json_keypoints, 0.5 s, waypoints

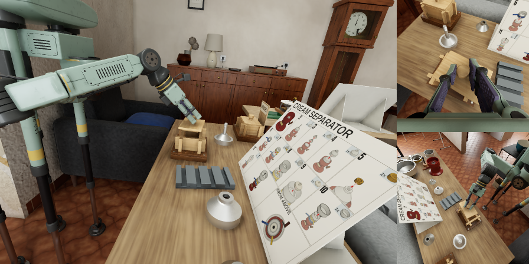R 664 -48 158, 64 28 -72, 41 -91 1, 26. Base. Camera 692 -746 368, 0 93 -37, 99 4 10
{"arm": {"points": [587.3, -81.2, 244.4, 654.2, -26.7, 157.8, 673.0, -69.0, 158.1]}, "base": [0.0, 0.0, 0.000]}

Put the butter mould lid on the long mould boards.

{"arm": {"points": [590.9, -65.1, 226.4, 654.8, -8.4, 140.2, 672.5, -40.2, 140.0]}, "base": [0.1, 0.0, 0.000]}
